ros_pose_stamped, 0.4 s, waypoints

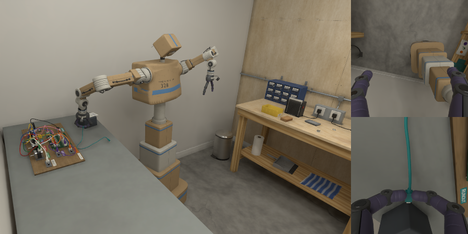R -250 -577 54, -26 10 -96, -65 -76 9, 6, tips 0 -12 130, 0 11 131. L 313 262 295, 0 0 -100, 0 -100 0, 126, tips 0 75 146, 0 -74 147. Base. Camera 1184 -1415 814, -54 75 -38, 80 60 6
right_pose: {position: {x: -0.2503, y: -0.5771, z: 0.0537}, orientation: {x: -0.926, y: 0.350, z: 0.139, w: 0.004}}
right_gripper: {position: 0.0063}
right_thumb: {thumb_x: 0.0000, thumb_y: -0.0123, thumb_z: 0.1297}
right_index: {index_x: 0.0000, index_y: 0.0106, index_z: 0.1305}
left_pose: {position: {x: 0.3127, y: 0.2620, z: 0.2946}, orientation: {x: -1.000, y: -0.001, z: 0.001, w: 0.000}}
left_gripper: {position: 0.1261}
left_thumb: {thumb_x: 0.0000, thumb_y: 0.0746, thumb_z: 0.1460}
left_index: {index_x: 0.0000, index_y: -0.0740, index_z: 0.1466}
base: {forward: 0.0000, left: 0.0000, turn_left: 0.000}

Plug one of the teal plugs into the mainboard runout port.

right_pose: {position: {x: -0.2366, y: -0.6181, z: 0.1212}, orientation: {x: -0.842, y: 0.504, z: 0.122, w: -0.149}}
right_gripper: {position: 0.0000}
right_thumb: {thumb_x: 0.0000, thumb_y: 0.0025, thumb_z: 0.1194}
right_index: {index_x: 0.0000, index_y: -0.0144, index_z: 0.1121}
left_pose: {position: {x: 0.3131, y: 0.2620, z: 0.2945}, orientation: {x: -1.000, y: -0.001, z: 0.001, w: 0.000}}
